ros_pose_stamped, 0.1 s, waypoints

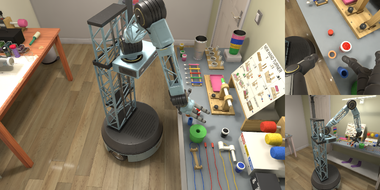R 547 -130 75, 9 52 -85, 99 -11 4, 74, tips 0 -57 176, 30 124 157, 0 40 178, -30 125 157. Base. Camera 743 -1064 1132, -35 62 -70, 88 47 -3
pose: {position: {x: 0.5471, y: -0.1298, z: 0.0753}, orientation: {x: -0.712, y: -0.646, z: -0.219, w: 0.170}}
gripper: {position: 0.0737}
thumb: {thumb_x: 0.0000, thumb_y: -0.0569, thumb_z: 0.1760}
index: {index_x: 0.0303, index_y: 0.1244, index_z: 0.1566}
middle: {middle_x: 0.0000, middle_y: 0.0401, middle_z: 0.1780}
ring: {ring_x: -0.0303, ring_y: 0.1247, ring_z: 0.1568}
base: {forward: 0.0000, left: 0.0000, turn_left: 0.000}

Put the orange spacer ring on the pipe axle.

pose: {position: {x: 0.5471, y: -0.1299, z: 0.0741}, orientation: {x: -0.709, y: -0.650, z: -0.218, w: 0.166}}
gripper: {position: 0.0577}
thumb: {thumb_x: 0.0000, thumb_y: -0.0445, thumb_z: 0.1760}
index: {index_x: 0.0303, index_y: 0.1243, index_z: 0.1573}
middle: {middle_x: 0.0000, middle_y: 0.0351, middle_z: 0.1780}
ring: {ring_x: -0.0303, ring_y: 0.1242, ring_z: 0.1573}
base: {forward: -0.0001, left: 0.0000, turn_left: 0.001}
